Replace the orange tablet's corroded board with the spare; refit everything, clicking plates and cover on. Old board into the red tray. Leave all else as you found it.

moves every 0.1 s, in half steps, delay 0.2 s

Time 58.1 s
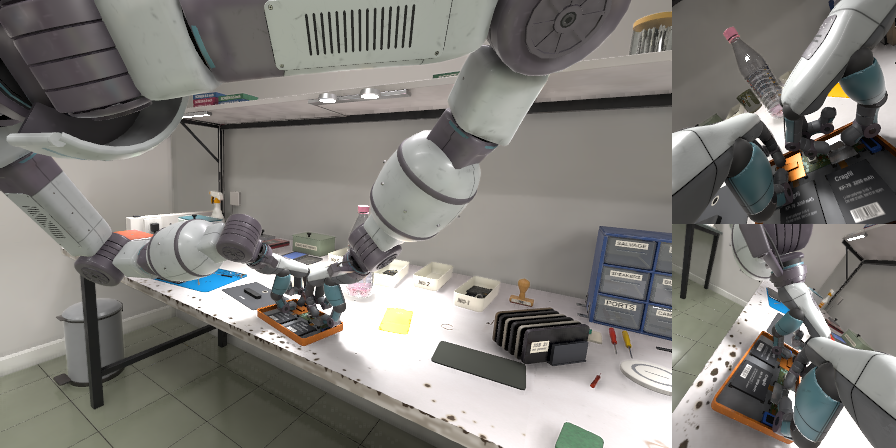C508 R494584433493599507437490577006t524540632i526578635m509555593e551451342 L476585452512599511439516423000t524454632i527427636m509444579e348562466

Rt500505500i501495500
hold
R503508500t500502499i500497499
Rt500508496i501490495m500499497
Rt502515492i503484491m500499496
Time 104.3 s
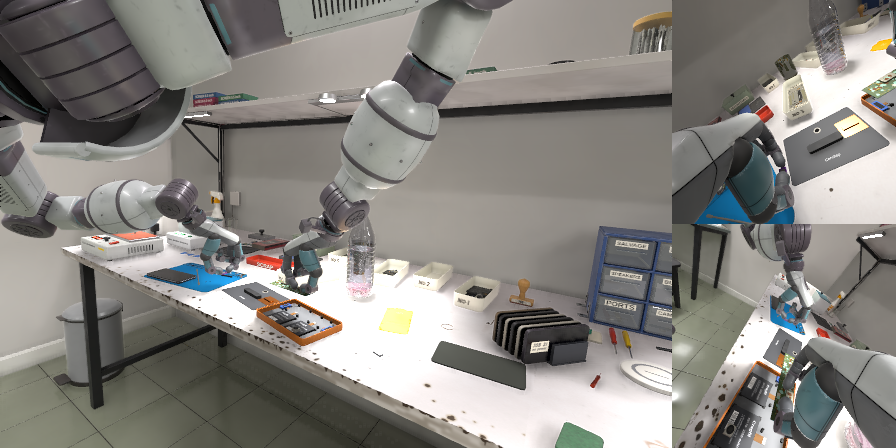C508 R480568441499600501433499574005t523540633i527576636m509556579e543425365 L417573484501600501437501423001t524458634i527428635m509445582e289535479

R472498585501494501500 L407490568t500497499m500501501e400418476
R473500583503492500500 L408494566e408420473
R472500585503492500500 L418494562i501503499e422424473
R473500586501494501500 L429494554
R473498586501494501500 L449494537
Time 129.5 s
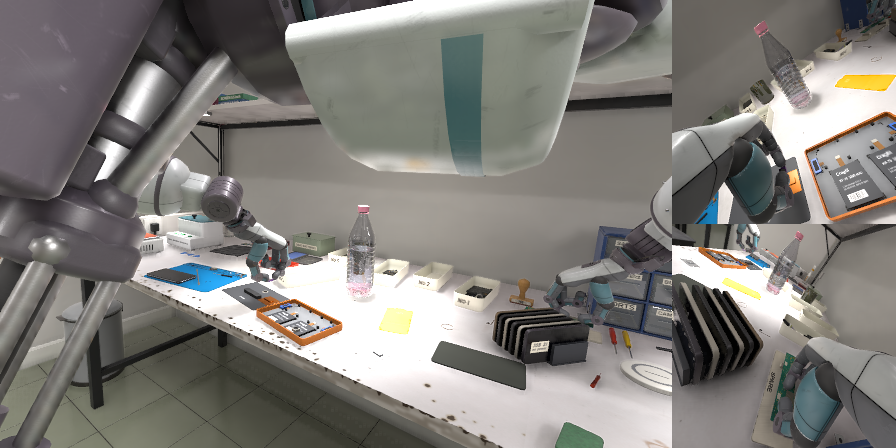C508 R647579439498600501428498570005t524539633i526575635m509555582e634467336 L458569460502600502437503422001t524458634i527428635m509445583e331489411

R499432499e506464477
R489438489
R476444479500500500500 L501500499
R455468458500502500500 L508500494
R436486445500504500500 L518500487
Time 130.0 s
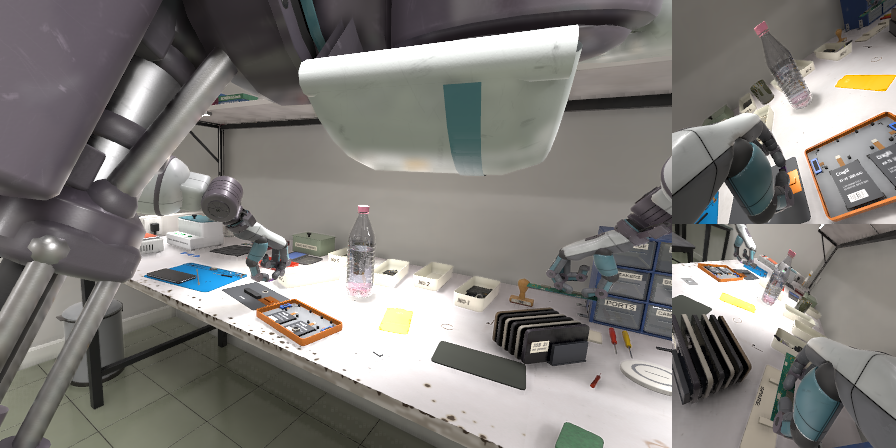C508 R645562438499600501428498570005t524540633i526575635m509555582e635456330 L458569460502600502437503422001t524458634i527428635m509445583e331489411

R426498435500504500500 L538500476
R425498434499504501500 L557500466
R425500434499504501500e507478431 L569500459t501497499i500503499
R425500434500504503500e504478434 L574500455
R426500432500504503500e501476439 L575500453
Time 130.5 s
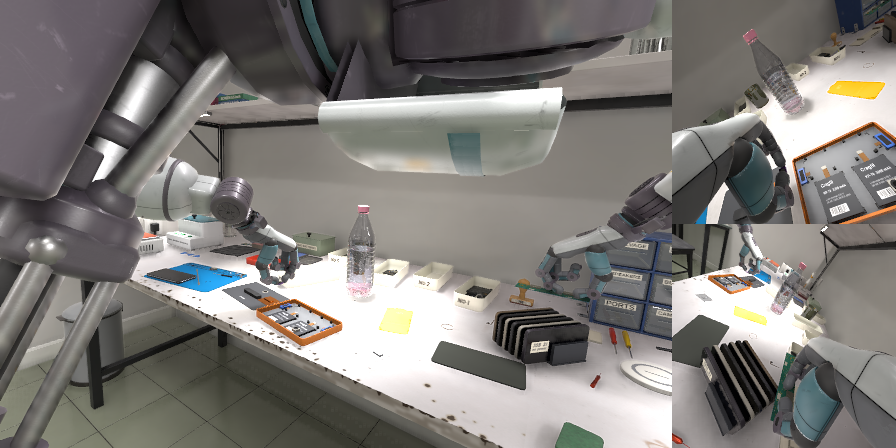C508 R628559422500600501431499572005t524540633i526575635m509555582e637445314 L467569454502600502437503422001t524458634i527428635m509445583e335496414

R426500432499504501500e499474445 L576502452
R425500434500504500500 L576502455
R425502434499504501500 L576502452
R425500436499504501500 L578500453e581568527
R426504435499504501500 L576500452
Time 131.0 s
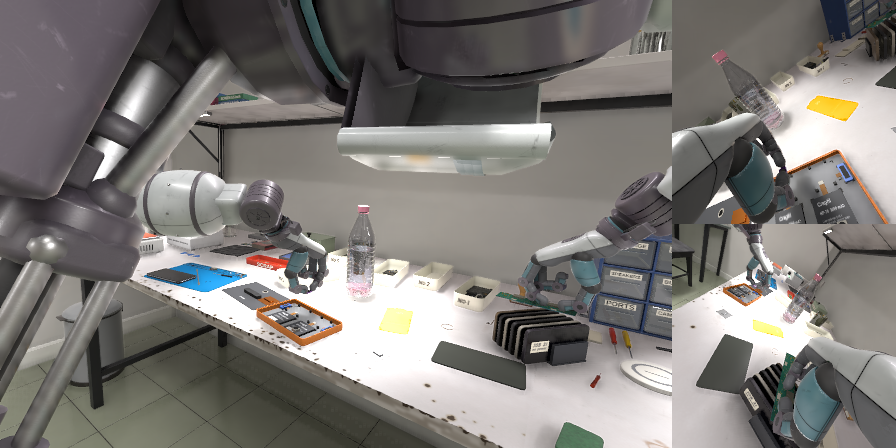C508 R608559404499600502434498575005t524540633i526575635m509555582e638439298 L486570442502600502438503422001t524458634i527428635m509445583e351515422

R431512436 L575502453
R436518442499502501500 L575502453
R442528448 L576502455e595556516
R448536453 L578500453500502500500e596550514
R451542456 L576500452e599548508
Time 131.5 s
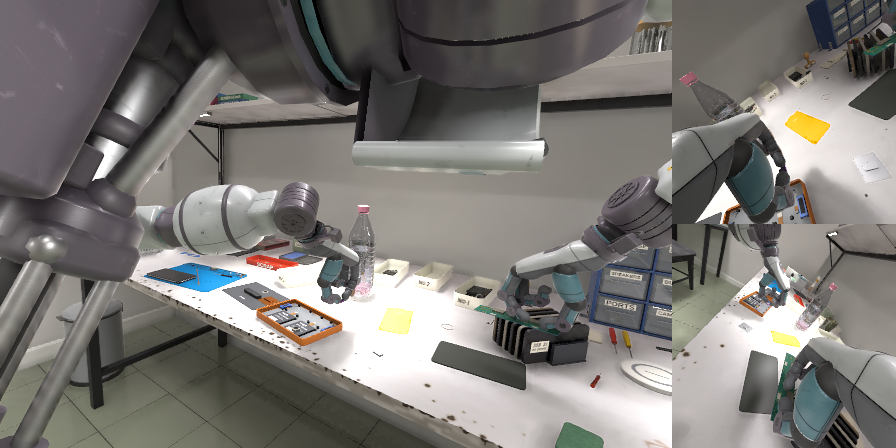C508 R590562388499600501436499577005t524540633i526575635m509555582e635430293 L506570430502600502438503422001t524458634i527428635m509445583e373533427

R452544458 L576500455e599544503
R453542459 L575502453e599540500
R458540460 L575500453e598536496
R467530470 L576502452e599534492
R477520480 L576500455e598528490
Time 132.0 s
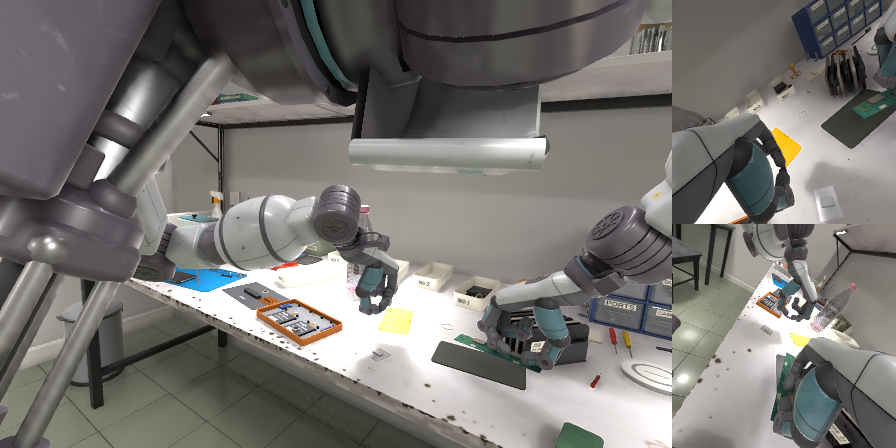C508 R578573377499600501437499577005t524540633i526575635m509555582e635429300 L526571418502600502437502422001t524458634i527428635m509445583e399545429

R492510492 L569502456e591524489
L561500462e578520487
L544500470e557512489
L530498482
L513500493
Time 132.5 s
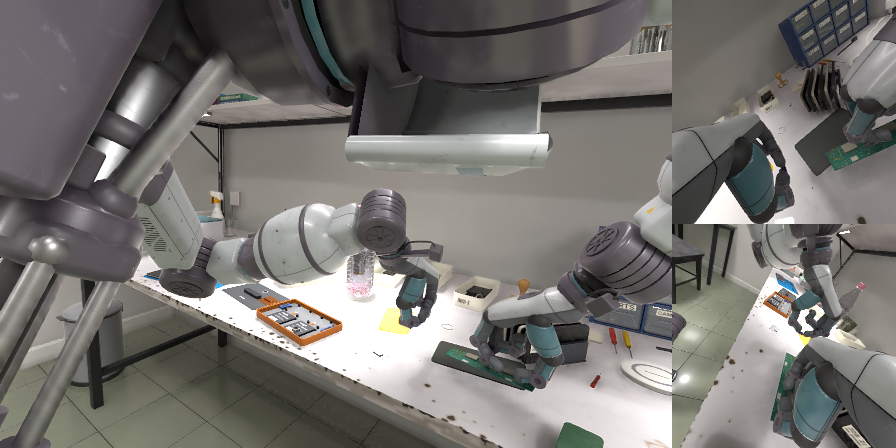C508 R574576373499600501437499577005t524540633i526575635m509555582e635431304 L544571407502600502437502422001t524458634i527428635m509445583e423552426

hold
hold
hold
hold
B500501500
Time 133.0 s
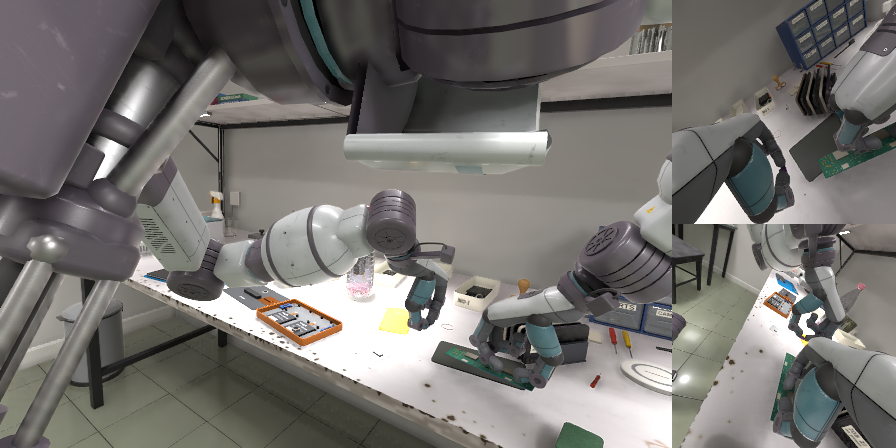C508 R574576373499600501436499577005t524540633i526575635m509555582e635431304 L547571406502600502437503422001t524458634i527428635m509445583e428553425

B500504500
B501508500
B501512500
B501515500
B501518500
B501521500
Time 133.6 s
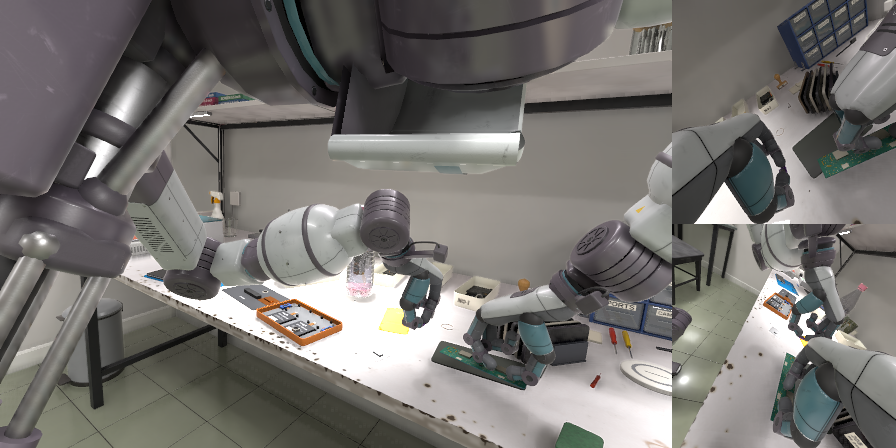C508 R571576375499600501436499577005t524540633i526575635m509555582e633431305 L544571407502600502437503422001t524458634i527428635m509445583e425553427

B501524500
B502527500
B502530500
B502532500
B502533500
